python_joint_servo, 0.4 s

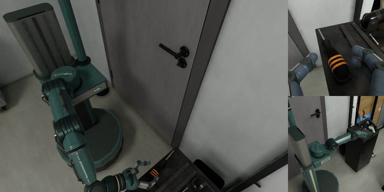R joints 33 -23 76 46 76 74 -29, 680 49 835, 27 90 -34, 96 -28 0, 52, tips 0 -36 123, 10 31 123, -10 31 123. Torso joints 564. Camera 839 -127 1594, -49 41 -77, 64 76 0
arm.servo_j([0.574, -0.394, 1.327, 0.805, 1.325, 1.300, -0.510])
arm.gripper.move(0.052)
arm.move_thumb(0.000, -0.036, 0.123)
arm.move_index(0.010, 0.031, 0.123)
arm.move_middle(-0.010, 0.031, 0.123)
torso.move(0.564)

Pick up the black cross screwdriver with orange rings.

arm.servo_j([0.550, -0.370, 1.387, 0.767, 1.331, 1.293, -0.532])
arm.gripper.move(0.046)
arm.move_thumb(0.000, -0.031, 0.122)
arm.move_index(0.010, 0.030, 0.123)
arm.move_middle(-0.010, 0.030, 0.123)
